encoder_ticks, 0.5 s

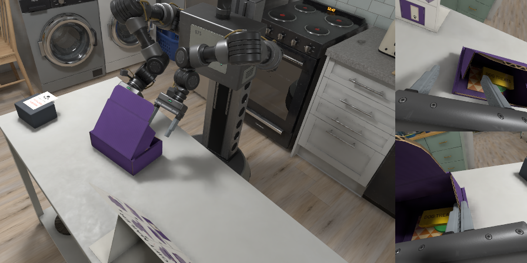R joints 118 -5 -137 121 -75 -52 45, 601 -111 123, 90 -1 -44, -1 -100 1, 2. L joints 119 12 -117 121 -71 -30 19, 584 114 152, 73 -1 -69, 1 -100 2, 84. Torso joints 600. Camera 1252 735 918, -63 -42 -65, -61 79 8
3390,1986,494,3428,1191,1461,2562,2,3405,2187,721,3420,1235,1708,2261,84,600

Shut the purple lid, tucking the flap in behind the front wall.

3389,1985,493,3427,1190,1461,2562,1,3460,2273,784,3416,1228,1914,2356,84,600
